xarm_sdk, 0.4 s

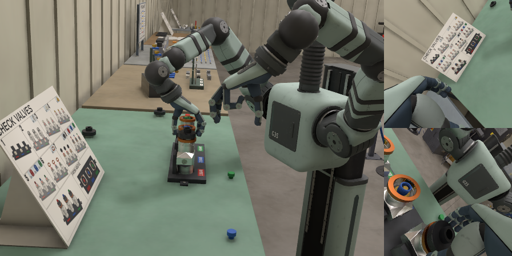R 411 -96 143, 1 0 -100, -97 24 -1, 57, tips 13 4 105, 18 74 105, 4 74 105, -11 75 102. L 504 349 315, -1 0 -100, -82 57 1, 66, tips 13 0 105, 20 -79 106, 5 -78 106, -8 -34 55. Base. Camera 942 1082 547, -40 -87 -29, -91 41 5
right.set_servo_cartesian([410.6, -95.7, 143.0, -179.7, 0.3, -104.1])
right.set_gripper_position(606)
right.move_thumb(12.7, 3.9, 104.7)
right.move_index(18.1, 73.8, 105.5)
right.move_middle(3.5, 74.1, 105.5)
right.move_ring(-10.6, 74.6, 102.0)
left.set_servo_cartesian([504.1, 348.5, 314.8, 179.4, -0.2, -124.5])
left.set_gripper_position(698)
left.move_thumb(12.7, 0.3, 104.7)
left.move_index(20.1, -78.7, 105.6)
left.move_middle(5.1, -78.2, 105.7)
left.move_ring(-8.2, -33.8, 55.3)
base.move(0.0, 0.0, 0.0)

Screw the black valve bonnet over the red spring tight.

right.set_servo_cartesian([410.6, -97.7, 143.3, -179.9, -0.2, -94.2])
right.set_gripper_position(610)
right.move_thumb(12.8, 3.7, 104.7)
right.move_index(18.1, 73.5, 105.3)
right.move_middle(3.5, 74.0, 105.5)
right.move_ring(-10.6, 74.8, 102.0)
left.set_servo_cartesian([503.8, 348.0, 315.0, 179.4, -0.2, -124.5])
left.set_gripper_position(695)
left.move_thumb(12.8, 0.1, 104.8)
left.move_index(20.1, -78.8, 105.6)
left.move_middle(5.1, -78.3, 105.7)
left.move_ring(-8.2, -33.6, 55.2)
base.move(0.0, 0.1, 0.0)
